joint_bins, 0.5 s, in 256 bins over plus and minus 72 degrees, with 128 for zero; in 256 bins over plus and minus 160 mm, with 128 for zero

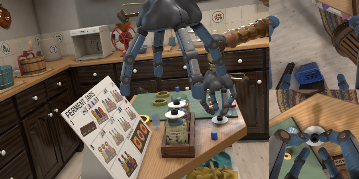R joints -1 -19 -2 102 -6 -86 10, 366 -249 56, -5 -10 -99, 99 -12 -4, 37, tips 0 -28 179, 28 0 179, 0 28 179, -28 0 179. L joints -12 27 10 89 -5 -115 90, 711 192 345, 0 0 -100, 0 -100 0, 195, tips 0 110 179, 110 0 179, 0 -110 179, -110 0 179. Torso joints 690. Base. Camera 912 736 491, -19 -94 -26, -96 24 -14

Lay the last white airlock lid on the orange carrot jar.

128 129 128 121 127 134 129 49 128 128 128 128 128 128 128 128 128 128 128 128 128 128 128 128 128 128 128 255 128 128 128 128 128 128 128 128 128 128 128 128 128 128 128 128
